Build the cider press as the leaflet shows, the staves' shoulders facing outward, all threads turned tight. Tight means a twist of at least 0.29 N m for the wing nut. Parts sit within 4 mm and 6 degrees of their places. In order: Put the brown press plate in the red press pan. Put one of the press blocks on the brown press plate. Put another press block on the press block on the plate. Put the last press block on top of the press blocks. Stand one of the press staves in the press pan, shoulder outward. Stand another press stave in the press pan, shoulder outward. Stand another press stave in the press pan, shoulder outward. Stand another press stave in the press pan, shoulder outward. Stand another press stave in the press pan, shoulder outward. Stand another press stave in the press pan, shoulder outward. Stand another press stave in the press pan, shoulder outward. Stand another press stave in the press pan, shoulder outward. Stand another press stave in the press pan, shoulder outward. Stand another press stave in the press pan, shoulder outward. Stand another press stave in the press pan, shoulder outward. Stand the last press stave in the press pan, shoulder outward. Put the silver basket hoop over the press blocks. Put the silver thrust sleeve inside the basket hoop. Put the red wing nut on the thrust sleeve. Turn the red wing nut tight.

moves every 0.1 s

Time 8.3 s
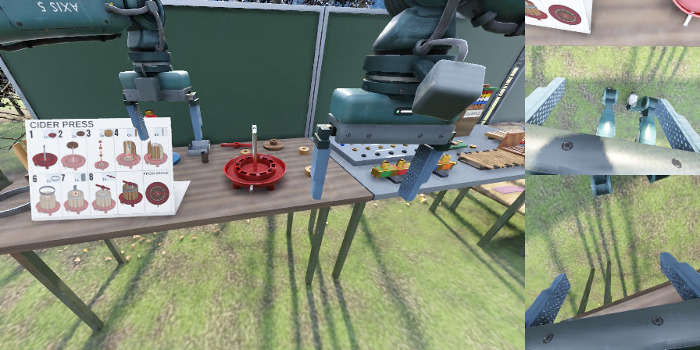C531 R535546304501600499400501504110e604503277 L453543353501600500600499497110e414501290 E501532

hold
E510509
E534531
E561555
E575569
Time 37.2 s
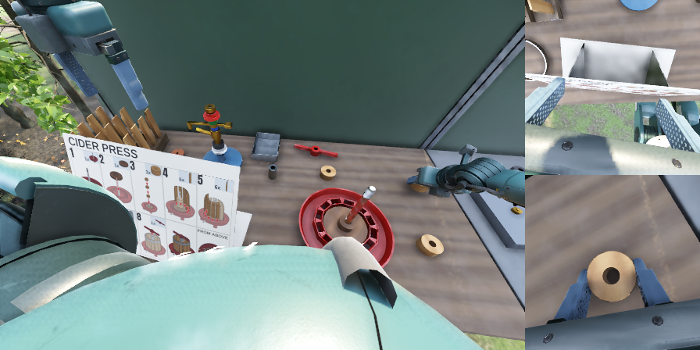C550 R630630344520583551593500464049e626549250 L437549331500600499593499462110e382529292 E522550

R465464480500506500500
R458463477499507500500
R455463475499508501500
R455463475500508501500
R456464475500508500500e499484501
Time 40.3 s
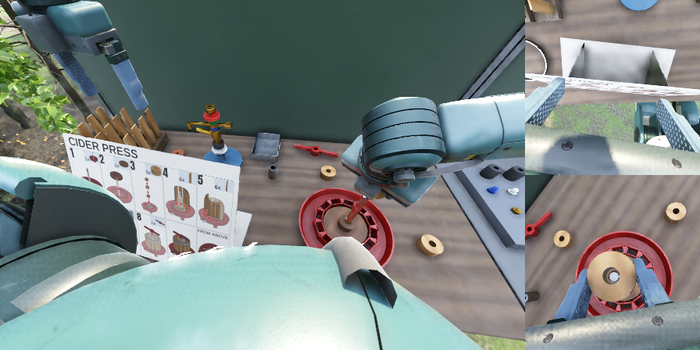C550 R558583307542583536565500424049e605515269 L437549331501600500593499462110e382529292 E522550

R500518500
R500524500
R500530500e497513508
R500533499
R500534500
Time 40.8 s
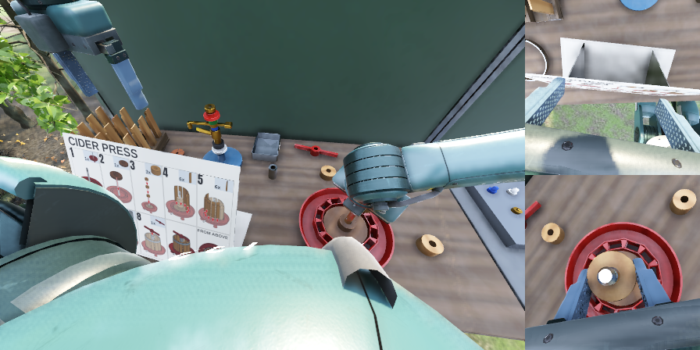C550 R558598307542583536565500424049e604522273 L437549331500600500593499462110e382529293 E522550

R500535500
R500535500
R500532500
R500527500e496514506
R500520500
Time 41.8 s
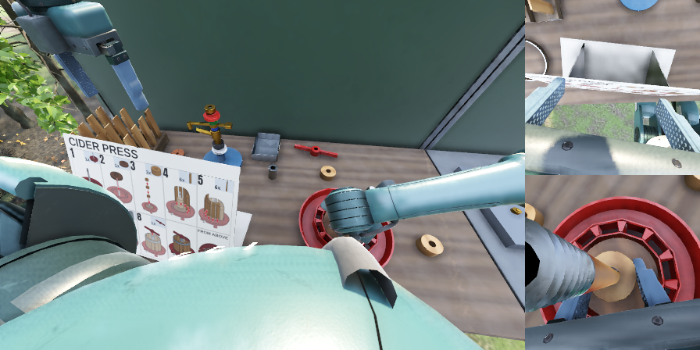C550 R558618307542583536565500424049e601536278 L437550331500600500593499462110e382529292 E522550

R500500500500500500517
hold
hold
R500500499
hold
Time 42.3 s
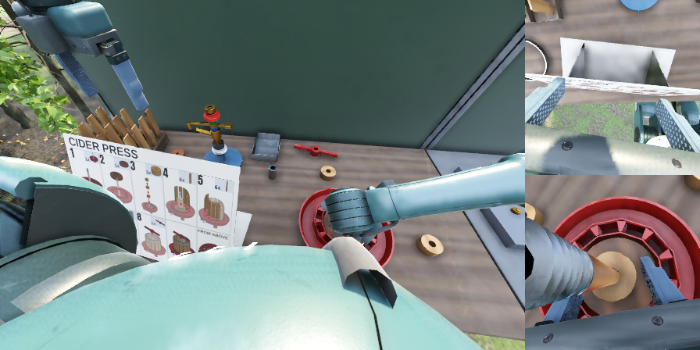C550 R558618307542583536565500424066e601536278 L437550331500600500593499462110e382529292 E522550

hold
hold
R499495499
R496490497
R493483494
R491476493500499500520
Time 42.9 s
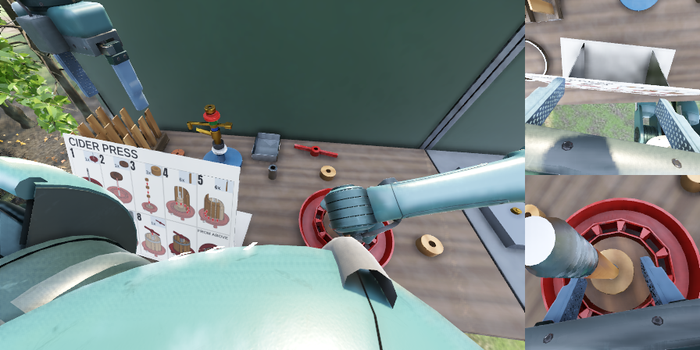C550 R557614305542583536565500424066e601534278 L437550331500600500593499462110e382529292 E522550

R498470498500496500500
R507467506500490500500e515473483
R518467518500482500500e527471470
R526470530500475500500e537477458
R527479539500470500500e537488456
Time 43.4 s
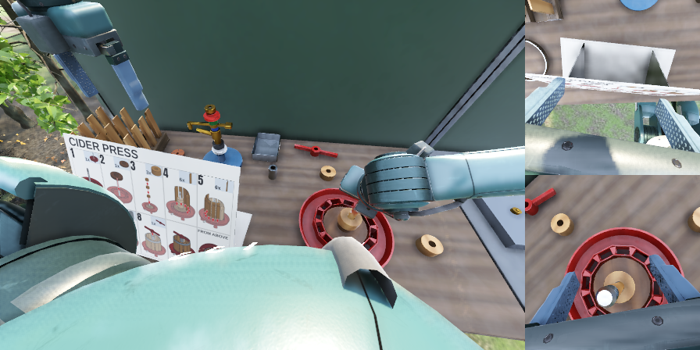C550 R563597312531584545582500443086e612521265 L437550331501600500593499462110e382529293 E522550

R524490544500466500500e527498464
R517503549500464499500
R508516549500465499500
R499529547501467500500
R493539544501470500500e490522522
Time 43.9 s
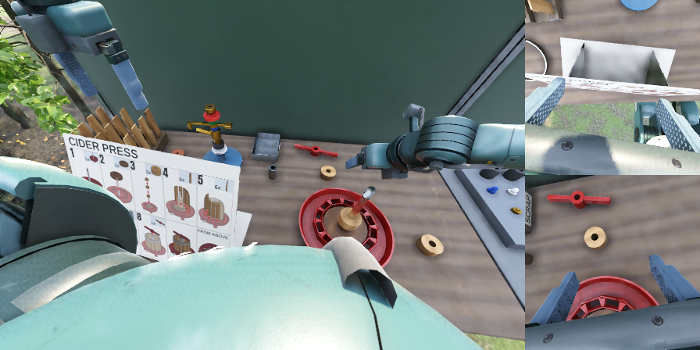C550 R570601337498584555600500503086e619526257 L437549331501600500593499462110e382529293 E522550

R488544540500473500500e482523530
R484544536500477500500e479524530
R485541527500482500500
R488537519500488500500
R492527510500494500500
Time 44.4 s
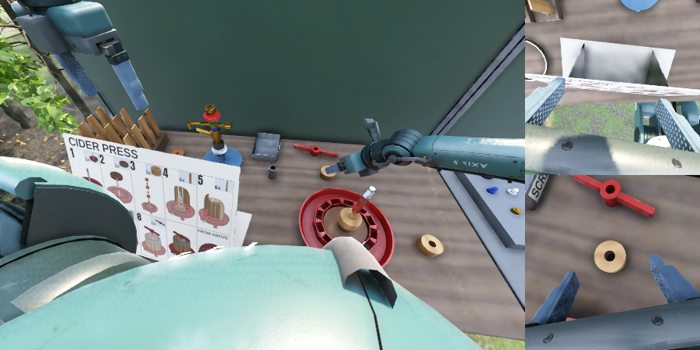C550 R564623355478584550591500540086e610539271 L437550331500600500593499462110e382529292 E522550

R496517502
R499508500500499500500
hold
hold
R499500499
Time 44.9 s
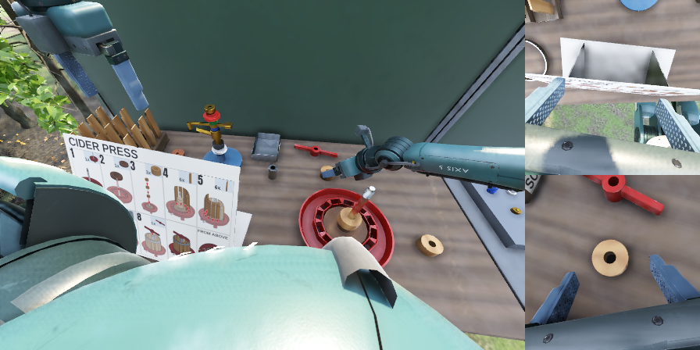C550 R563627355476584549590500543086e609543272 L437550331500600500593499462110e382529292 E522550

hold
R500501501
R498507504
R495514506
R493520510
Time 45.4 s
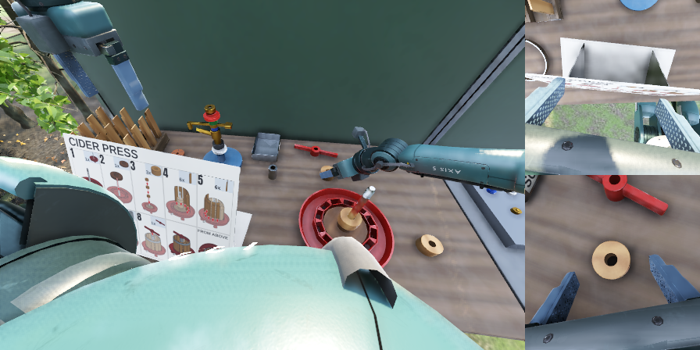C550 R562629356476584549590500543086e607545274 L437550331500600500593499462110e382529293 E522550

R493523512500500500480
R494519510
R497513507501500500460
R499506504501500500460
R500502501500501500460
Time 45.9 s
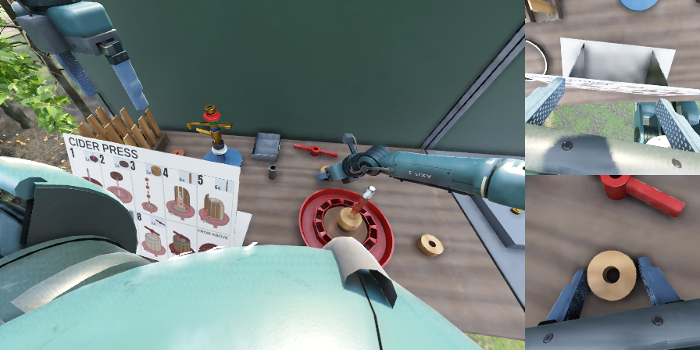C550 R559638361476583550590500543057e602552277 L437550331500600500593499462110e382529293 E522550

R500501500500500500460
R500501500500500500490
R500501500500500500490
R500501500500500500490
R500497500
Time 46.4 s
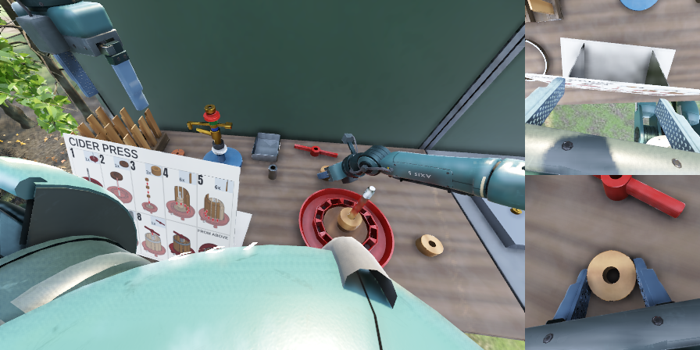C550 R559638361476583550591500543050e602552277 L437550331500600500593499462110e382529293 E522550

R500490499
R501477495
R501466489500499500500e513472493
R502458480500497500500
R503453471499496500500
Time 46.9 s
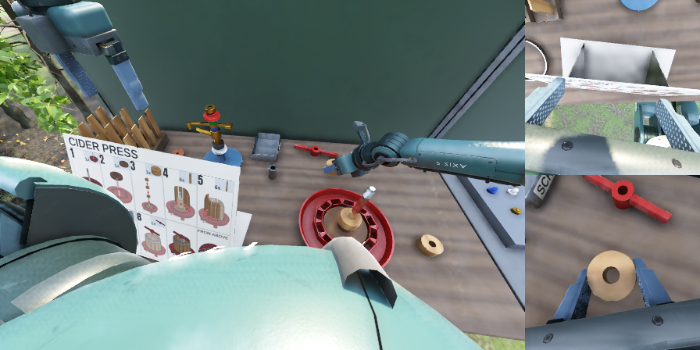C550 R560622354476583549589500545050e608541273 L437550331501600499593499462110e382529292 E522550

R503449465499496500500
R503448462500495500500
R503450461500495500500e522468464
R504451459499495500500e520471461
R504452457499495500500e519478458
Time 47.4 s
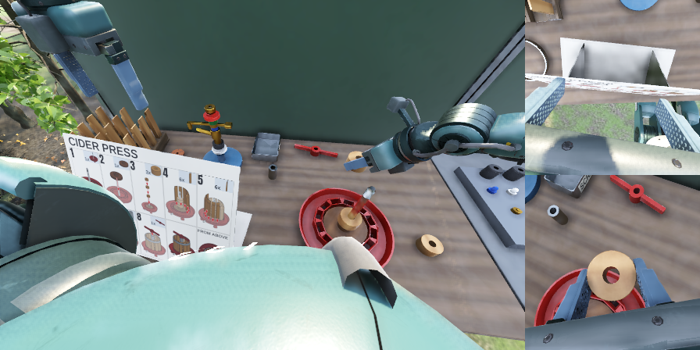C550 R562594333472584547585500552050e621523254 L437550331501600499593499462110e382529292 E522550

R504455456500494500500e518483455
R504460452500494500500
R505467449499494500500
R506480446499493500500
R506491447499493500500
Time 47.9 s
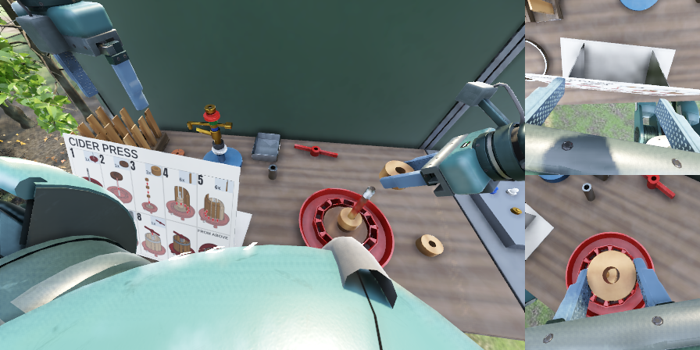C550 R565577306467583544579499561050e630520227 L437550331501600500593499462110e382529293 E522550

R504498459499495500500
R502501472499497500500
R501501487500498500500
R501501496
hold
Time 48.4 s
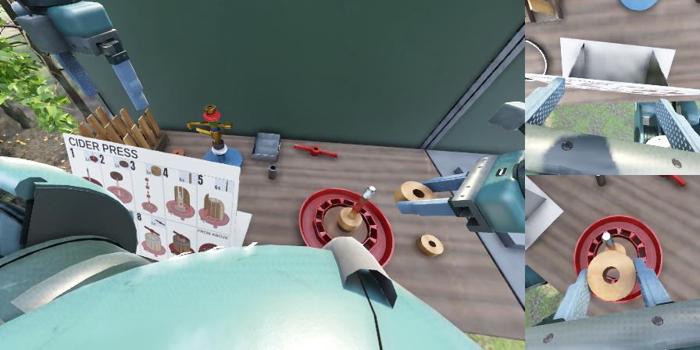C550 R566577296465583542576500565050e632526214 L437550331501600500593499462110e382529292 E522550

R500500500
R499500502
R494501507e498490510
R488502513
R481503521
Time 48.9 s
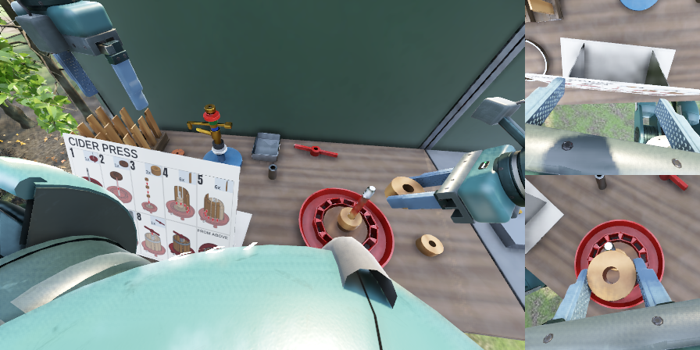C550 R562578300465584542576500565050e631522219 L437549331500600500593499462110e382529293 E522550

R477505524
R483509519
R491512510
R497513503
R499514500
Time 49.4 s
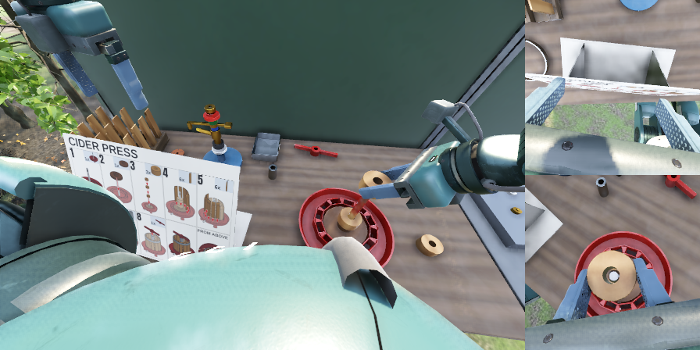C550 R556584307465583542576500565050e628519233 L437549331500600500593499462110e382529293 E522550

R500520499
R500526500e500507508
R501531500e499509510
R501533500
R500534500
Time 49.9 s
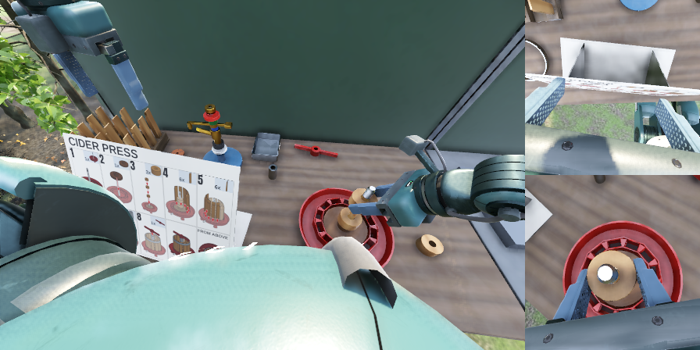C550 R556599307465583542576500565050e629524238 L437549331500600500593499462110e382529292 E522550

R500533500
R501528499
R500521499
R500513500
R500508500e499500504
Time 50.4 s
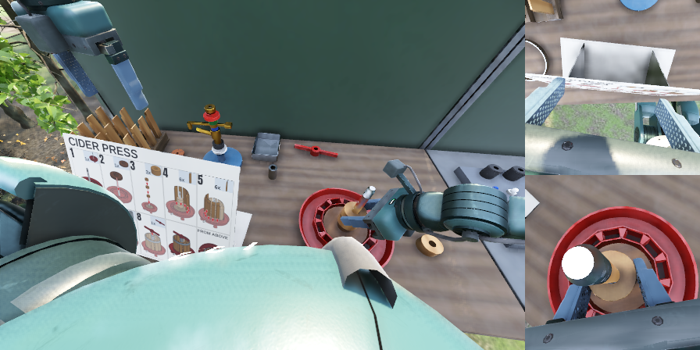C550 R556612306464583542576500565050e629533241 L437549331500600500593499462110e382529292 E522550

Re499499502
hold
hold
hold
R500500500500500500515
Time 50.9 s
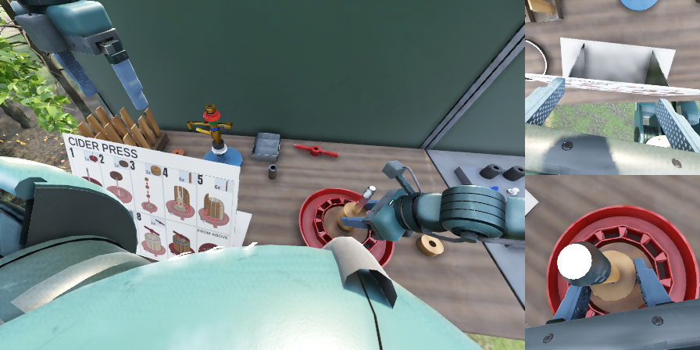C550 R556612306465583542576500565050e629532242 L437549331500600500593499462110e382529293 E522550

hold
Re501503499
hold
hold
hold
hold
